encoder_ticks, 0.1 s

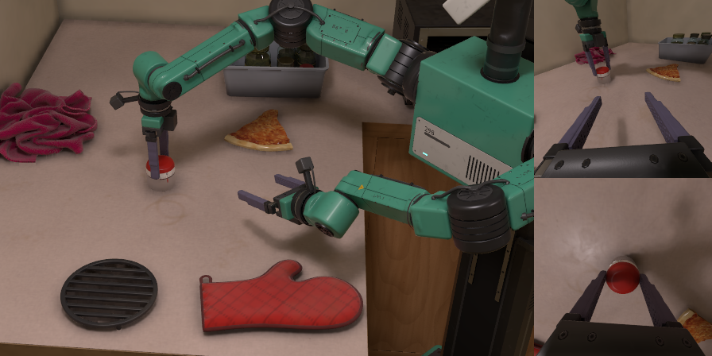R joints -51 113 26 70 114 -71 -138, 427 -554 54, 0 0 -100, -79 -62 0, 60. L joints 90 2 -111 98 119 4 148, 357 -298 105, -7 -95 -31, -100 7 0, 80. Torso joints 798. Camera 1288 767 1181, -53 -60 -60, -76 65 2
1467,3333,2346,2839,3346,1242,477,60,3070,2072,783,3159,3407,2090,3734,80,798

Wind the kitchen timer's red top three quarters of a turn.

1507,3326,2340,2852,3333,1214,486,48,3072,2072,782,3161,3408,2091,3734,80,798
